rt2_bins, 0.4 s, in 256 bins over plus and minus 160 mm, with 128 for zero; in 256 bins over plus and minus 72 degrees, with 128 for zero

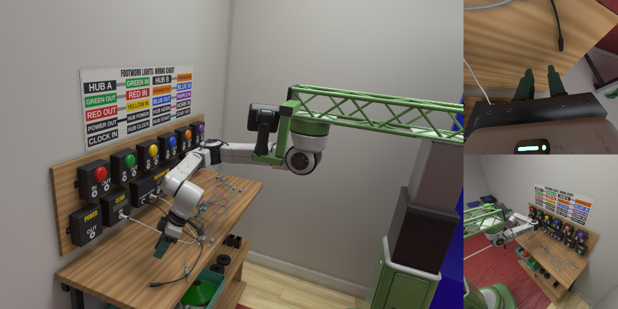R 701 369 97, 36 21 -91, -51 86 0, 30. Base. Camera 210 1095 753, 32 -89 -33, -92 -37 9

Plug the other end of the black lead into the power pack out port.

0 110 161 119 128 127 137 166 128 128 128
